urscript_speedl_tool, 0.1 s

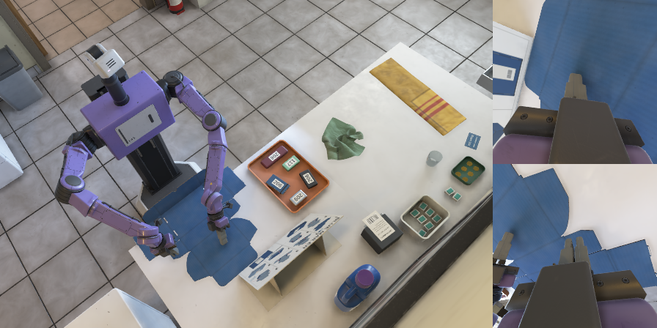R -429 1562 467, 26 97 -3, -91 23 -33, 7. L -230 1615 526, 15 77 -62, -68 54 50, 0. Base. Camera 1637, -7 87 49, 100 8 0

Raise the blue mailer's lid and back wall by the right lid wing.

speedl(in_tool([0.203, 0.042, 0.103, -0.37, 0.35, -0.89]), a=5) # right
rq_move(255) # right
speedl(in_tool([-0.008, 0.014, 0.022, 0.00, 0.00, 0.00]), a=5) # left
rq_move(255) # left
set_base([0.000, 0.000, 0.00])
